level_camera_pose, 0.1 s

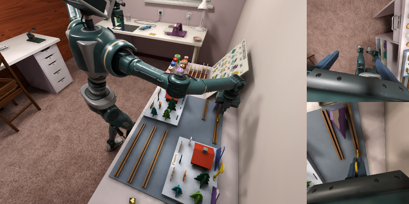R 389 639 559, 1 100 0, 93 -1 -36, 3. L -264 400 1203, 0 100 0, 69 0 -73, 110. Base. Camera 1601, 0 71 71, 100 0 0
R597660390501600500593499464003 L434600551500600500569500427110 B500500500

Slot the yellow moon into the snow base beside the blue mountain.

R597656390500600500593500464000
